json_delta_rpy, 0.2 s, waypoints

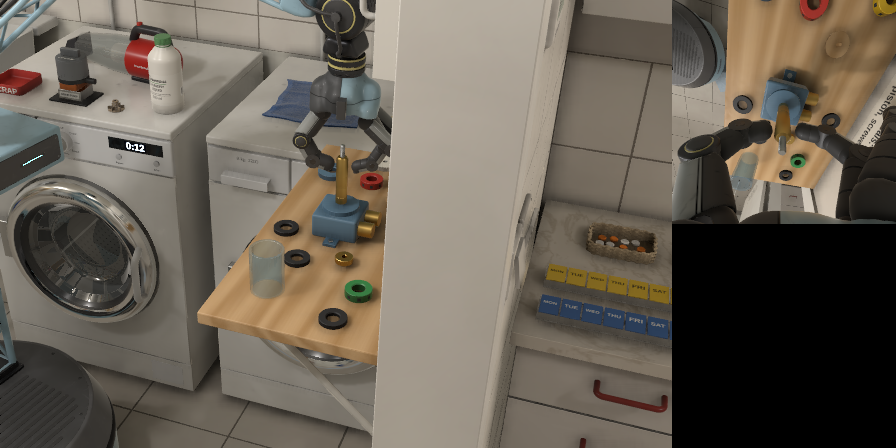R 837 231 1090, 0 0 -100, 92 39 0, 27, tips 0 -27 158, 30 124 157, 0 24 160, -30 124 157. Base. Camera 1459 -909 1799, -41 74 -53, 87 50 2

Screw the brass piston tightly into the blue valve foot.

{"arm": {"position": {"x": -0.7, "y": 0.8, "z": -0.2}, "rotation": {"roll": 0.0, "pitch": 0.0, "yaw": 23.0}, "thumb": {"thumb_x": 0.0, "thumb_y": 0.0, "thumb_z": 0.2}, "index": {"index_x": 0.0, "index_y": -0.7, "index_z": 0.6}, "middle": {"middle_x": 0.0, "middle_y": 0.4, "middle_z": 0.0}, "ring": {"ring_x": 0.0, "ring_y": -0.7, "ring_z": 0.6}}}
